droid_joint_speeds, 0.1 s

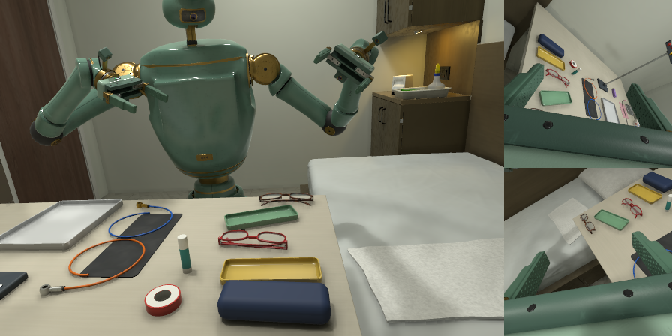R joints 58 50 -29 141 -120 70 -5, 439 -79 265, 36 83 -42, 89 -44 -11, 110. L joints 16 45 42 122 -110 83 -6, 495 401 299, 83 -53 -18, -32 -72 62, 110. Torso joints 208. Camera 1278 195 318, -96 -2 -29, 0 100 -8

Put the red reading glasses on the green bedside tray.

[-0.03, 0.01, 0.00, 0.00, 0.00, -0.02, -0.01, 0.00, 0.71, -0.09, -1.02, -0.30, -0.14, -0.08, 0.23, 0.00, 0.006]
